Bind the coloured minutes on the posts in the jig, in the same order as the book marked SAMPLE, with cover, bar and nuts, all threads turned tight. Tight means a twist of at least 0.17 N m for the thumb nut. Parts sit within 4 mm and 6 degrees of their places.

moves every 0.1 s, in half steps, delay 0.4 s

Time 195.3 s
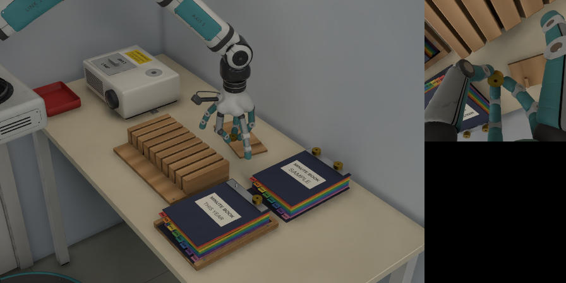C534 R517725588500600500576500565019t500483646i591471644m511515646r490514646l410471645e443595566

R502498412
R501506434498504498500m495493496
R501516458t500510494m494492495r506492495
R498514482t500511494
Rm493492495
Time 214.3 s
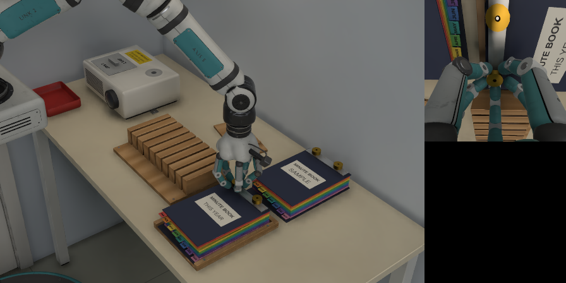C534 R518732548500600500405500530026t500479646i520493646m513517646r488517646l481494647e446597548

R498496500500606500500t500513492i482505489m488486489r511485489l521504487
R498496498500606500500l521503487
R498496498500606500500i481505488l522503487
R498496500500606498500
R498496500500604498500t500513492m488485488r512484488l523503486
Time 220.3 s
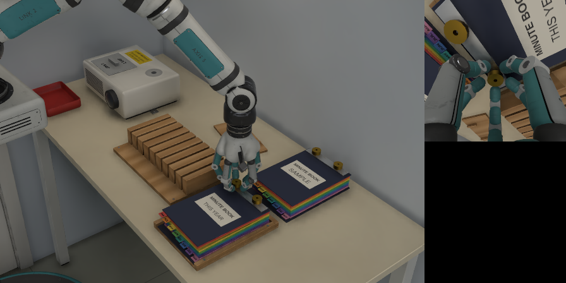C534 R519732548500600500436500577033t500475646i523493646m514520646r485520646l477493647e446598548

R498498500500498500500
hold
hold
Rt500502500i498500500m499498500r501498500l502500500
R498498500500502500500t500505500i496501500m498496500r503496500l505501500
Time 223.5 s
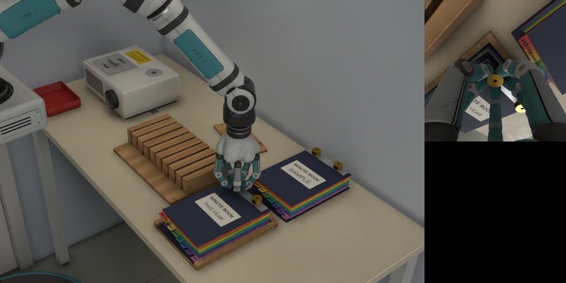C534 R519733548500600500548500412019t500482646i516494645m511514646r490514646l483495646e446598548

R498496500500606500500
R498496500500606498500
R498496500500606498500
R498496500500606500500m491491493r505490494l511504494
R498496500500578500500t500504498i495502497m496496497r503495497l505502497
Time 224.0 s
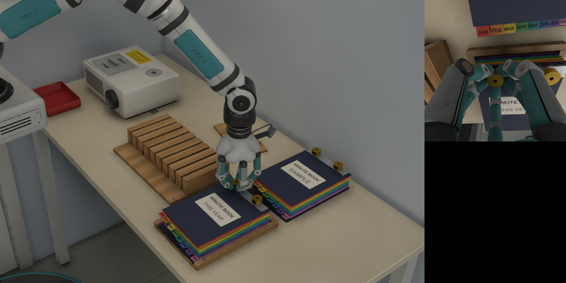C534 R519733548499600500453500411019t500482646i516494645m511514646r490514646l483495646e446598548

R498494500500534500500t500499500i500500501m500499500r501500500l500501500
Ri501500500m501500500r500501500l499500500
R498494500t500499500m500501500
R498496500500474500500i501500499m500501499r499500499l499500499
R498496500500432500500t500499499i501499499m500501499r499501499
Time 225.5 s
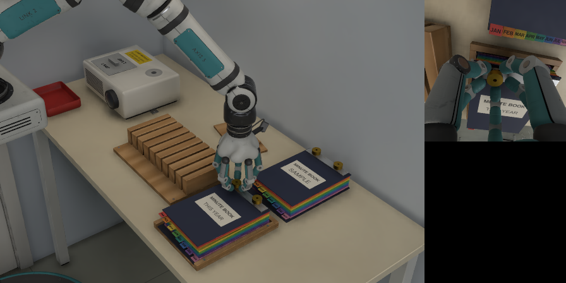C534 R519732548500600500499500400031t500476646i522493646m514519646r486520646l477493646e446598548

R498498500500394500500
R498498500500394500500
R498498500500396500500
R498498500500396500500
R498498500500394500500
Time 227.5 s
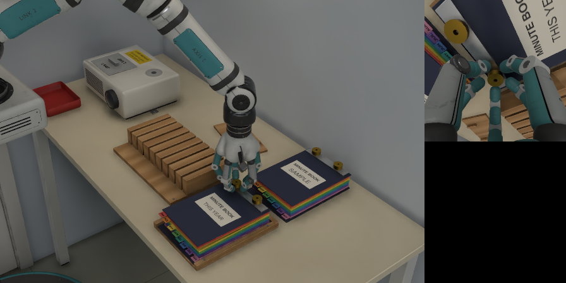C534 R519732548500600500429500570033t500476647i523492646m514520646r486520646l476492647e446598548

hold
hold
Rt500503500i498501500m499499501r501499501l503501500
Rt500506500i496501500m498497501r502497501l505502500
Ri495501500m497496500l505502500
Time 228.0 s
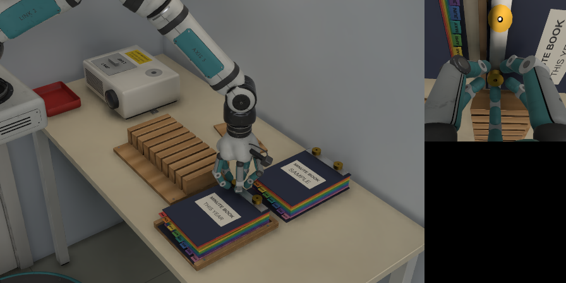C534 R519732548500600500403500525033t500476647i523492646m514520646r486520646l476492647e446598548

R498498500500506500500i495501500m497495500r503496500l504501500
R498498500500542500500t500504498i495502498m496495497r504495497l506502497
R498500500500582500500t500501500i498501500m499498500r502498500l502500500
R498498500500602498500r501499500
R498498500500606498500
R496498500500606500500
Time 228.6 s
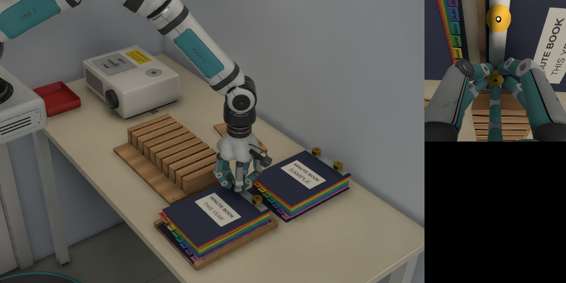C534 R519732548500600500405500530023t500481647i519494647m512516647r488517647l481494647e446598548

R498498500500606500500t500501499m497499499
R498498500500606500500r500498499
R498498500500606500500i498502499m499499499r500497499l501500499
R498498500500606500500m499499499
R498498500500606500500
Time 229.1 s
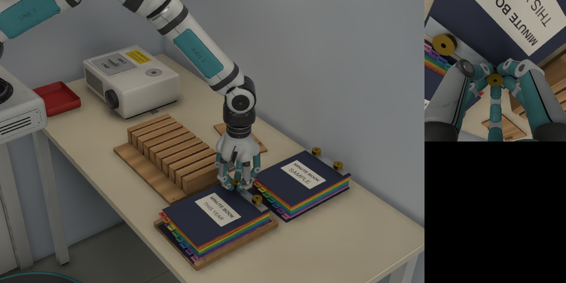C534 R519732548500600500469500595022t500481647i518494647m512515647r489516647l482494647e446598548

R498498500500606500500r501498499l502500499
R498498500500606500500t500501499m498499499
R498498500500606498500
R498498500500604498500i498501499l503500499
R498498500500604500500r501498499
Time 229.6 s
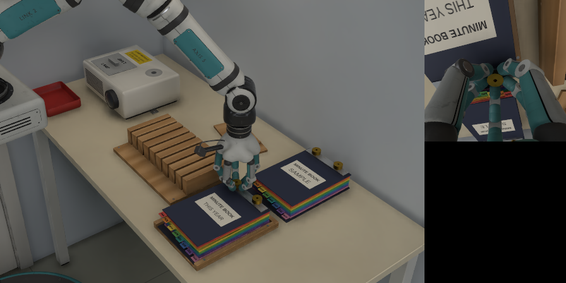C534 R519732548500600500562500578021t500481647i518494647m512515647r489515647l481495647e446598548

R498498500500606500500i497501499
R498498500500606500500
R498498500500606500500m497500500l504499499
R498498498500606500500t500502500m497500499l504499498
R498498498500606498500
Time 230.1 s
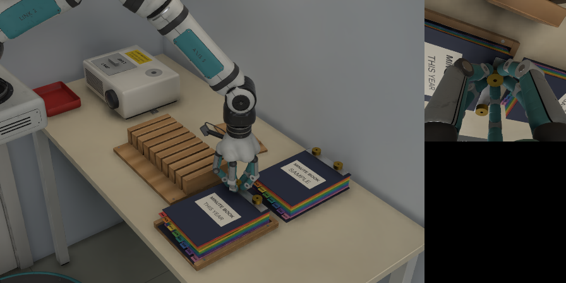C534 R519732548500600500600500502021t500481646i518494647m512515647r489515647l481495647e446598548

R496498498500606498500
R498498500500606500500m496499499
R498498500500606500500i498502498l503501499
R498498500500606500500r501497499
R498498500500606500500m498498499
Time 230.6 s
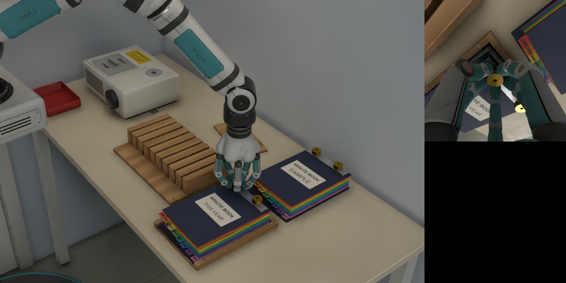C534 R519732548500600500548500412022t500481647i517494647m511516647r489515647l483493646e446598548

R498498500500606500500
R498498500500606498500t500503499i498503499m498497499r500496499
R498498500500606498500t500503498l502501499
R498498500500604500500m499497499
R498498500500578500500t500499498i502502499m501501499r497498498l499499499
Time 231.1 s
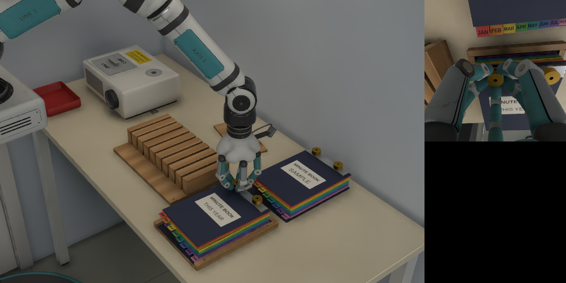C534 R519732548499600500453500412021t500481647i517494646m510516647r490516647l483494646e446598548

R498496500t500494499i506501499m503504499r495502498l495497500
R496496500500508500500t500493499i506500498m503506498r495503498l494496499
Rt500494501i505499500m503505500r497505500
R498498500500474500500t500498501i503498501m502503501r499504501l497499501
R498498500500430500500
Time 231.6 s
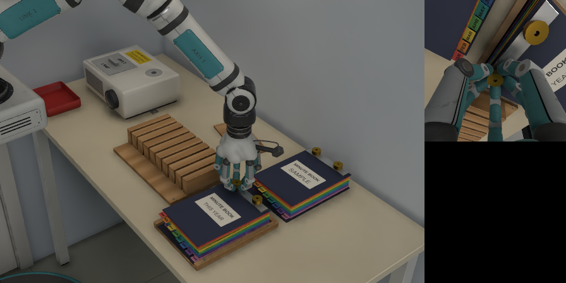C534 R519732548500600500403500475022t500481646i519494646m511515647r488515646l482495646e446598548

R498498500500404500500i500498501
R498498500500396500500
R498496500500394500500
R498496500500394500500
R498498500500394500500
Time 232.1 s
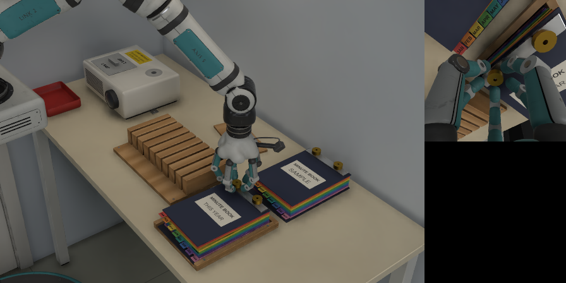C534 R518732548500600500416500446034t500475646i524493646m514521647r485520646l476492647e446598548

R498498500500394500500
R498498500500394500500
R498498500500396500500
R498498500500396500500
R498498500500394500500
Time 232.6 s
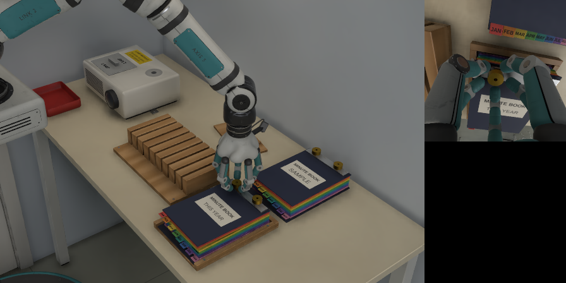C534 R518732548500600500499500400034t500475646i524492647m514521647r485520646l476492647e446598548

R498498500500394500500
R498498498500394500500
R498498498500394500500
R498498500500396500500
R498498500500396500500
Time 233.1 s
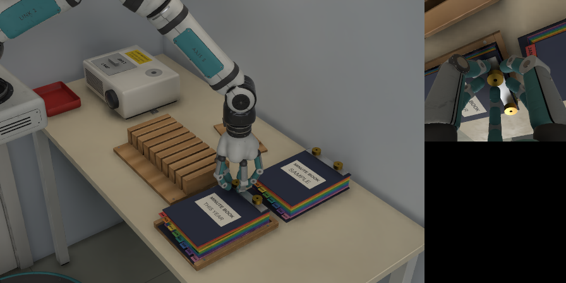C534 R519732548500600499583500444034t500475646i524492647m514521647r485520646l476492647e446597548

R498498500500394500500
R498498500500394502500
R498498500500394502500
R498498500500394500500
R498496500500396498500
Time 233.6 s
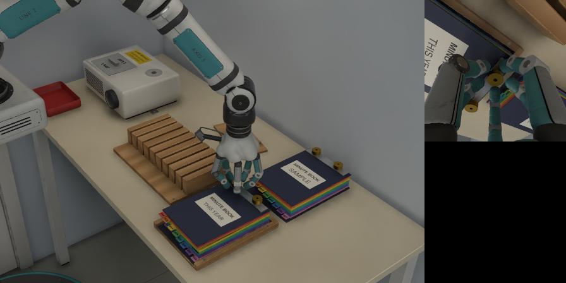C534 R519732548500600500596500528034t500475646i524492647m514521647r485520646l476492647e446597548

R498496500500396500500
R498498500500394500500
R498498500500394500500
R496498500500394500500
R498498500500394500500
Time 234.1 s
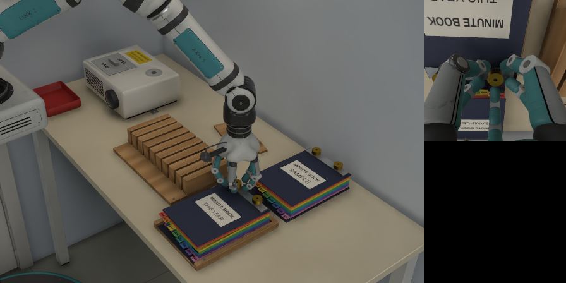C534 R519732548500600500520500598034t500475646i524492647m514521647r485520646l476492647e446597548

R498498500500394500500
R498498500500396500500
R498498500500408500500
R498498500500446500500
hold
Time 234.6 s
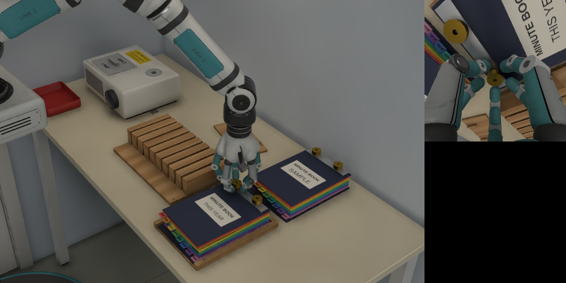C534 R519732548500600500429500570034t500475646i524492647m514521647r485520646l476492647e446598548

hold
Rm500499500l501501500
Rt500504500i496501500m498496500r502498501l505502500
Ri495502500m497496500r502497501
Rt500505500m497496500r503497500l506502500
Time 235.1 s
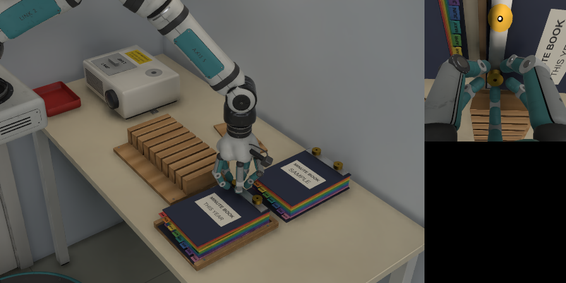C534 R519732548499600500403500525034t500475646i524492647m514521647r485520646l476492647e446598548

Rt500505500i495502500m497496500r504496500l505502500
Rt500505500i496502500m497496500r504496500
Rt500505497i492503496m495493496r505492496l509503495
Rt500511493i484505490m490486490r510486490l518505489
Rr509487490l517505489
Rt500510495i487504492m492488492r508489492l515505491
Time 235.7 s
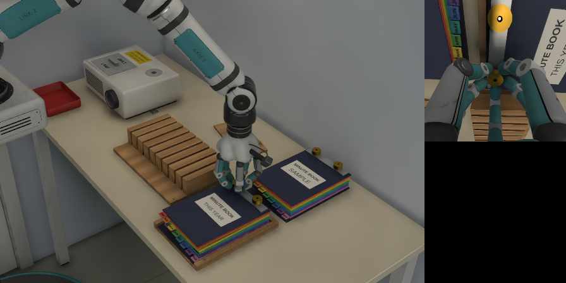C534 R519732548500600500403500525025t500480647i519494647m512516647r488517647l482494647e446598548

R498498500500502498500t500511494i485505491m491486490r508487491l517506489
R498500500500528498500t500512493i483506490m490485489r509485490l519506488
R498500500500562500500
R498500500500584500500i484507489m489486489
R498500500500590500500t500512493i484508489l520504488
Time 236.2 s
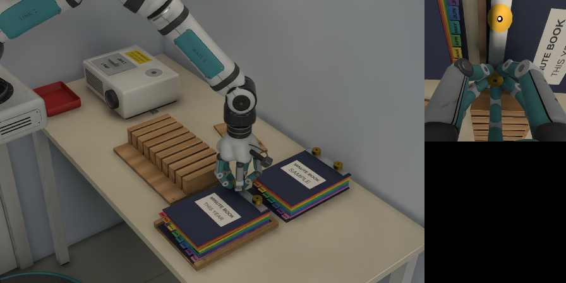C534 R519733548500600500403500525019t500482646i516494646m510514646r490514646l484495646e446598548

R498500498500592500500t500513492i482509487m487485487r508482488l522504486
R498500498500592500500t500512493i483509489m487486488r507483489l521503487
R498498500500592500500t500514492i481510487m486484486r509480487l523504485
R498498500500592500500t500516490i479511484m484481484r510478484l526504482
R498498500500592500500t500517490i478511484r510477484l527504482
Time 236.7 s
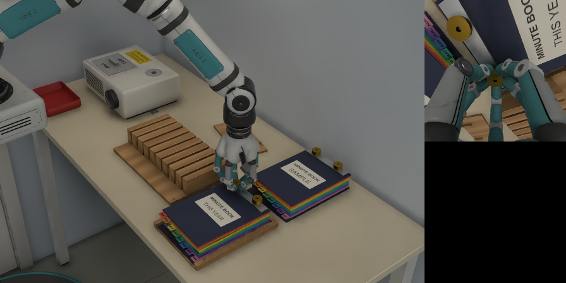C534 R519733548500600500437500578018t500483645i515493645m511513645r492515645l484496646e446598548

R498498500500590500500t500512494i485509490m488487490r505483490l520502488
R498498500500590500500
R498498498500592500500i485510490
R498498498500592498500t500513493i484510489m487486489r506482489l521502487
R498500500500592498500t500515491i481511487m486484487r507479487l524503485
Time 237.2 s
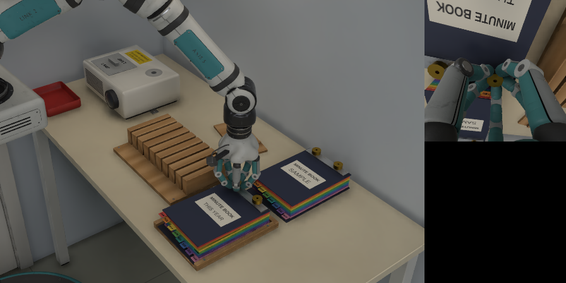C534 R519733548500600500518500598018t500483645i515493645m510513645r492515645l484496646e446598548

R498500500500592500500t500517489i479512484m484482484r509477484l526503482
R498498500500592500500t500518489i477512483m483480483r510476483l528504481
R498498500500592500500
R498498498500592500500i478513483
R498498498500592500500m483481483
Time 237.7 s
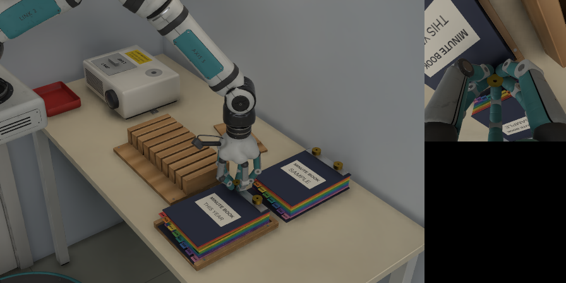C534 R519733548500600500581500559018t500483645i516494645m510513645r491515645l484495646e446598548

R498498500500592498500
R498498500500592498500
R498498500500592500500
R498498500500592500500i478513484r509475483l528503481
R498498500500592498500
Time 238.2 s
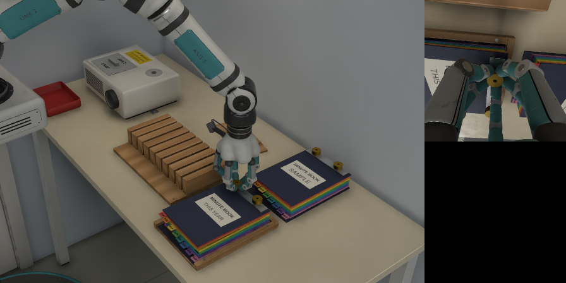C534 R519733548500600500595500470018t500483645i515494645m510513645r491515645l484495646e446598548

R498498500500594498500
R498498500500594500500
R498498500500592500500
R498498500500592498500
R498498500500592498500i479517483m481483483r509476483l529499481
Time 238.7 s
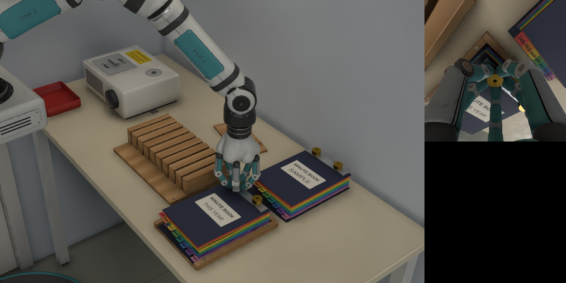C534 R519733548500600500540500408018t500483645i515494645m510513645r491515645l484495646e446598548

R498498498500592500500t500517489i480520483m477485483r511478484l529494481
R500498498500576500500i481523483m474487483r508477484l529490482
R500498498500552500500i481525483m472490484r506475484l529485483
R498496500500538500500t500519488i481521483m473494485r505474484l531480481
R496496502500534498500i482522484m472496486l532479481
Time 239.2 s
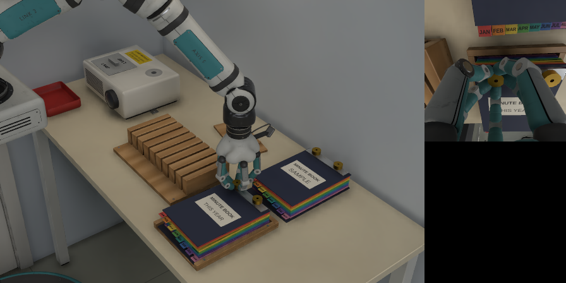C534 R518733548500600500466500406017t500484645i514489645m515509645r491513645l484501645e446598548

R498498500500490500500m471497486r504473484
Ri483523484m470498486
Rt501518488i484523484m470498486r503472483
R496498502
hold
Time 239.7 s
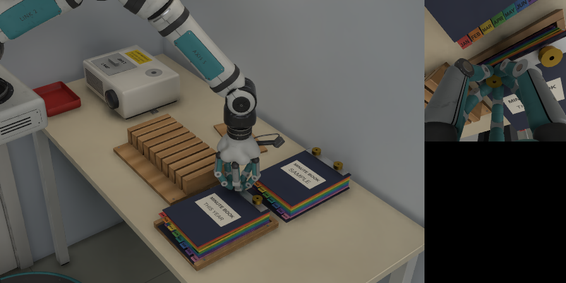C534 R519733547500600500427500432017t500483645i513492644m515505643r494516644l483505644e447598548

Rt500512493i488513491m482498492r506484490l524491488
Rt500502499i498502499m497500499r501497499l504498499
Rt500499500i500499500m500501500r499500500l499500500
Ri501500500m500501500r499500500
Rt500499500r499500500l499499500
Ri501501500m499501500r499500500l499498500
Rt500497499i503500499m500504499r497502499l497497500
Rt500496499i504500499r496502499l496497500
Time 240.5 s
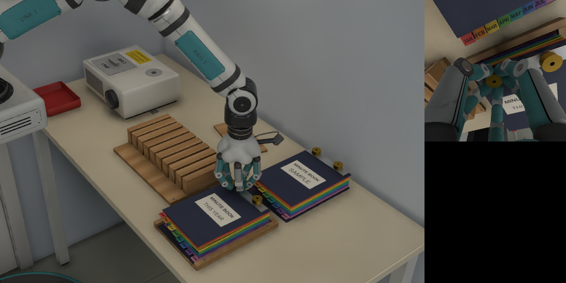C534 R519733547499600500434500425019t500482645i514492645m515506644r493517645l481506645e447598548

Rt500498500m500505500l497498500
Ri502500500r499501500l499500500
hold
Ri499500500m500499500
hold
hold
